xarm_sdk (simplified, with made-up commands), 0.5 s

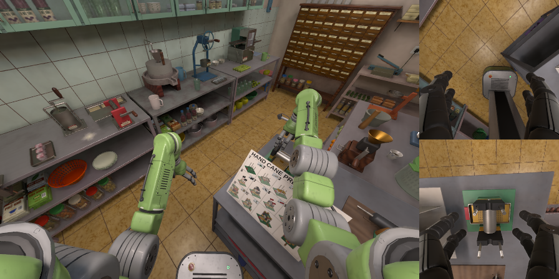R 641 -405 188, 1 0 -100, 68 -73 0, 108, tips 18 -62 146, 18 62 146, -18 53 147, -18 -53 146. L 435 149 134, 0 0 -100, 0 -100 0, 126, tips 18 74 147, 18 -74 147, -18 -74 147, -18 74 147. Base. Camera 114 0 746, 69 1 -72, 1 -100 0
right.set_servo_cartesian([641.4, -405.3, 187.6, 179.7, -0.2, 43.2])
right.set_gripper_position(727)
right.move_thumb(18.4, -61.7, 146.2)
right.move_index(18.4, 62.2, 146.4)
right.move_middle(-18.4, 52.7, 146.6)
right.move_ring(-18.4, -52.8, 146.5)
left.set_servo_cartesian([434.9, 148.8, 134.0, -180.0, 0.1, 0.0])
left.set_gripper_position(850)
left.move_thumb(18.4, 74.0, 146.6)
left.move_index(18.4, -74.1, 146.5)
left.move_middle(-18.4, -74.1, 146.5)
left.move_ring(-18.4, 74.1, 146.5)
base.move(0.0, 0.0, 0.0)

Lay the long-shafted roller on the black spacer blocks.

right.set_servo_cartesian([641.5, -405.1, 200.0, 179.9, -0.2, 43.2])
right.set_gripper_position(624)
right.move_thumb(18.4, -53.9, 146.3)
right.move_index(18.4, 53.6, 146.4)
right.move_middle(-18.4, 53.5, 146.4)
right.move_ring(-18.4, -53.7, 146.3)
left.set_servo_cartesian([434.8, 148.8, 134.0, -180.0, 0.1, 0.0])
base.move(0.1, 0.1, 0.0)
